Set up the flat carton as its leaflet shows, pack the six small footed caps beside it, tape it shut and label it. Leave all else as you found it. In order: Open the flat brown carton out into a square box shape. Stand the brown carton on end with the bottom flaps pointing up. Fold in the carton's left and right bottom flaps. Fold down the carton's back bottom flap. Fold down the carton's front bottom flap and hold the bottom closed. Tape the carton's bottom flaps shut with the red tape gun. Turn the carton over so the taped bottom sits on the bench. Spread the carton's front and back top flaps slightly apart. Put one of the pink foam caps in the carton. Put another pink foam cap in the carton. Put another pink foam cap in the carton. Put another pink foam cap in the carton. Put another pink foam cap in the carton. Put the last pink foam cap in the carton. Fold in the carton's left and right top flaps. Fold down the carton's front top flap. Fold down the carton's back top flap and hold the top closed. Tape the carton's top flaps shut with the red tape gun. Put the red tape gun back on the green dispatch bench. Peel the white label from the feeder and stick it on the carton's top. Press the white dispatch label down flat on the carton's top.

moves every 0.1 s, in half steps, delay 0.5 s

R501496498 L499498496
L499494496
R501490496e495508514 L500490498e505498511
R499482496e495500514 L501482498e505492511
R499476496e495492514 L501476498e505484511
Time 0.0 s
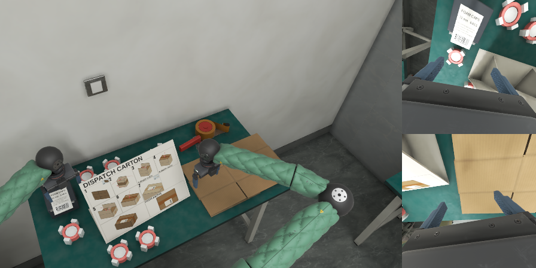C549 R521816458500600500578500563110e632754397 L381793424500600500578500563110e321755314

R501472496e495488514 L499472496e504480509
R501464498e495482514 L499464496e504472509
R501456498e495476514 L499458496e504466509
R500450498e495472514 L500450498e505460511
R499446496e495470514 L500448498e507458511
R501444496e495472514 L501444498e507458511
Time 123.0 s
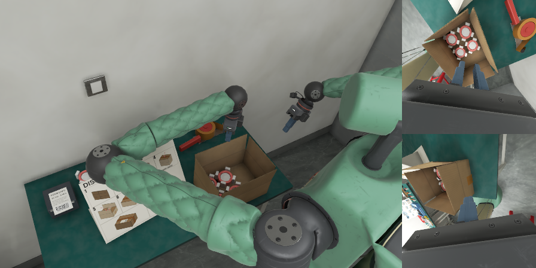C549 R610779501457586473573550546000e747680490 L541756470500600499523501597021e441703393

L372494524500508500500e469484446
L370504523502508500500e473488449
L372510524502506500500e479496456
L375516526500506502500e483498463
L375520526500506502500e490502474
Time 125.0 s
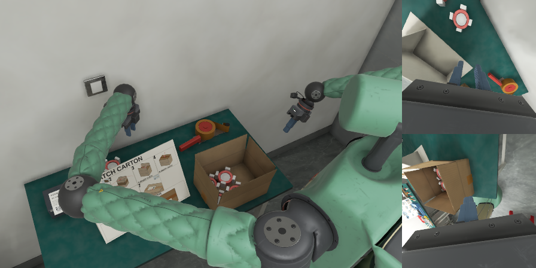C549 R610779500457587474573550546000e747679490 L435781493500600500540500592027e429705367

L488580503500502502500
L498558500e533532542
L504530499
L501508498
hold
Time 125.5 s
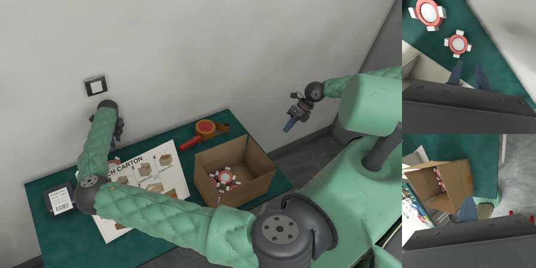C549 R610779500457587474573550546000e747679490 L416807497500600500545500590030e435716376

hold
L501498498
hold
L502498500
hold
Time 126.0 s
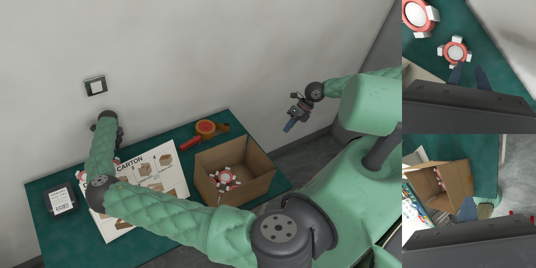C549 R610779500457587474573550546000e747679490 L414821498500600500545500589030e440722380

L502496500
hold
hold
hold
Le510492526
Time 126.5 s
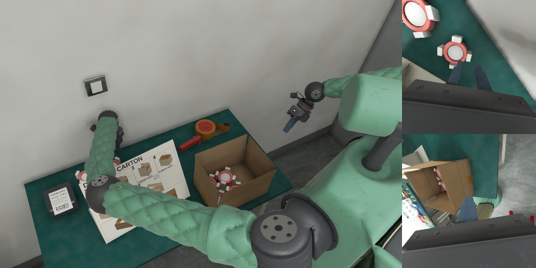C549 R610779500457587474573550546000e747679490 L414821498500600500545500589030e440723380

Le508474533
Le507462537
Le509466537
Le511468537
Le513470538
Le515472538
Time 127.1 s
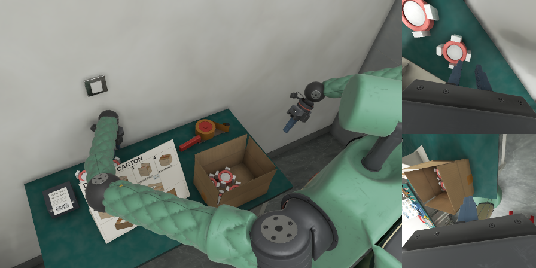C549 R610779500457587474573550546000e747679490 L414821498500600500545500589030e440722381

hold
Le516502523
L501498496
hold
hold
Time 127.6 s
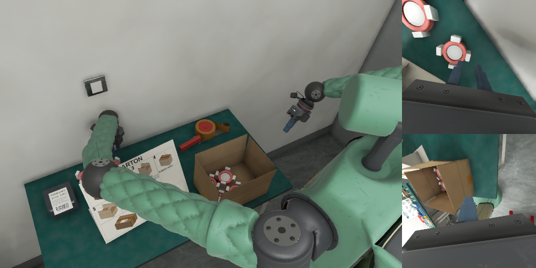C549 R610779500457586474573550546000e747679490 L414821498500600500545500589030e438710385

L501516496
L501538494500498500500
L501554494
L499554496e537552534
L499548496e536546532
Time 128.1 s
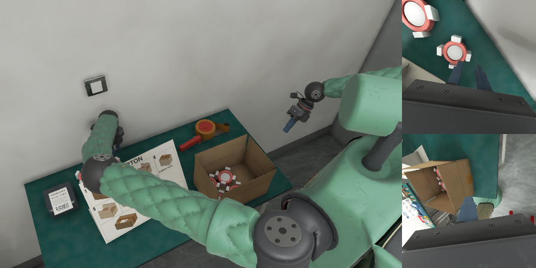C549 R610779500457587474573550546000e747679490 L414821498500600500545500589030e438706387

L501534496502500500478e530538530
L501516496e524528523
hold
hold
hold
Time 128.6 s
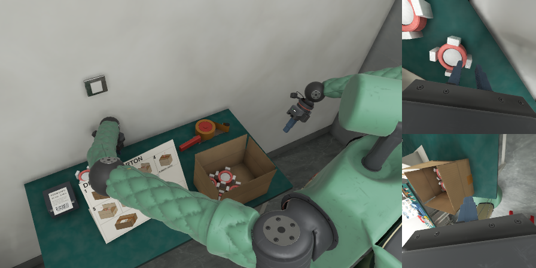C549 R610779500457587474573550546000e747679490 L414832498500600500544500590030e442713390

hold
hold
hold
L501496498500500500496
hold
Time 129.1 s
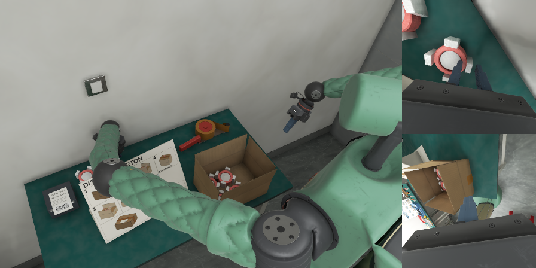C549 R610779500457587474573550546000e747679490 L414836498500600501544499590020e444716391

L500494498
L499496496500500500497
L499494496500500500497
L501476496
L503450497500502500500
L511422495500506500500
